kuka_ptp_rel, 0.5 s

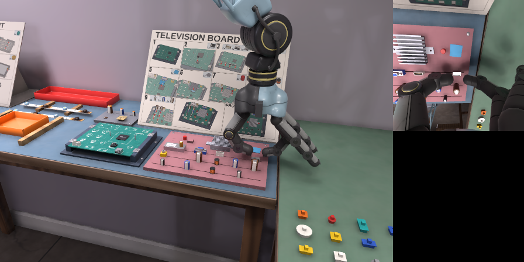R joints 18 55 -32 93 37 41 29, 610 -478 22, -1 -5 -100, -10 -99 5, 19, tips 0 -23 158, 30 124 157, 0 20 160, -30 125 157. Torso joints 527. Camera -27 -426 379, 89 14 -43, 16 -99 2

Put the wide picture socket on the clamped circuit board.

PTP_REL {A1 0.13, A2 0.73, A3 0.61, A4 -0.17, A5 0.22, A6 -0.71, A7 -0.34}
GRIP(19.2)
